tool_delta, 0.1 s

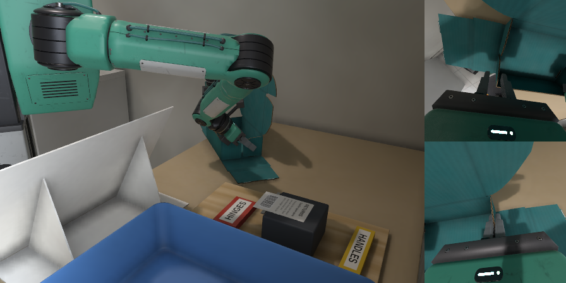R 136 467 1098, 74 65 19, 24 0 -97, 2. L 8 422 1303, -1 100 -2, 24 -2 -97, 26. Base. Camera 511, 0 38 93, 100 0 0

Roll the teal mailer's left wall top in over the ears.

R499501502500501500498 L528464481487528504474
